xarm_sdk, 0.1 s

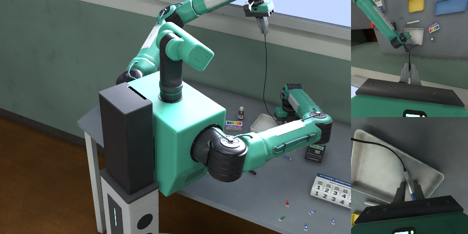R 703 -7 17, -1 1 -100, 84 -54 -2, 23. L 653 147 464, 24 -25 -94, -14 95 -29, 6. Base. Camera -678 -936 1221, 51 63 -58, 78 -62 1
right.set_servo_cartesian([702.8, -7.2, 17.4, -179.1, 0.1, 57.1])
right.set_gripper_position(176)
left.set_servo_cartesian([652.6, 146.6, 463.9, -163.0, 10.8, -168.1])
left.set_gripper_position(48)
base.move(0.0, 0.0, 0.0)

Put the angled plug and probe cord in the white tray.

right.set_servo_cartesian([702.9, -7.1, 17.8, -179.1, 0.1, 57.1])
left.set_servo_cartesian([652.6, 146.7, 463.9, -163.0, 10.8, -168.1])
left.set_gripper_position(3)
base.move(0.1, -0.2, 0.0)
